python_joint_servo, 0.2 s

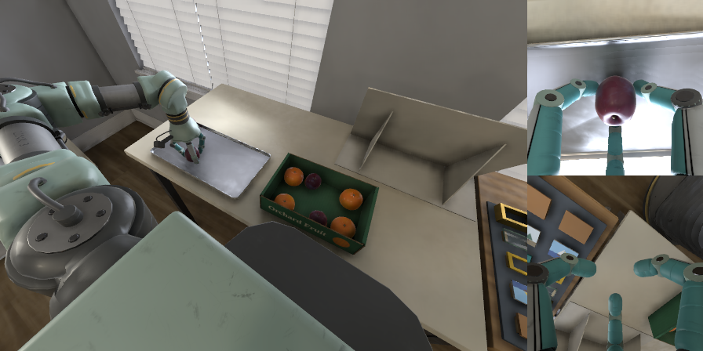R joints 122 67 -117 126 -111 103 103, 370 -330 148, 0 0 -100, -17 99 0, 48, tips 0 -32 132, 28 16 133, -27 16 133. L joints 84 91 -95 108 -122 94 109, 334 529 25, 0 0 -100, -50 86 0, 42, tips 0 33 146, 26 -16 146, -21 -12 146. Torso joints 258. Base. Head 36 52. Camera 85 45 527, 50 36 -79, 58 -81 0
right.servo_j([2.135, 1.176, -2.040, 2.204, -1.933, 1.806, 1.804])
right.gripper.move(0.048)
right.move_thumb(0.000, -0.032, 0.132)
right.move_index(0.028, 0.016, 0.133)
right.move_middle(-0.027, 0.016, 0.133)
left.servo_j([1.459, 1.590, -1.661, 1.891, -2.129, 1.646, 1.910])
left.gripper.move(0.042)
left.move_thumb(0.000, 0.033, 0.146)
left.move_index(0.026, -0.016, 0.146)
left.move_middle(-0.021, -0.012, 0.146)
torso.move(0.258)
base.move(0.000, 0.000, 0.000)
head.move(0.622, 0.907)

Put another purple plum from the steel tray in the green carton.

right.gripper.move(0.049)
left.servo_j([1.496, 1.602, -1.606, 1.904, -2.151, 1.762, 1.856])
left.gripper.move(0.026)
left.move_thumb(0.000, 0.023, 0.144)
left.move_index(0.014, -0.009, 0.142)
left.move_middle(-0.009, -0.006, 0.141)
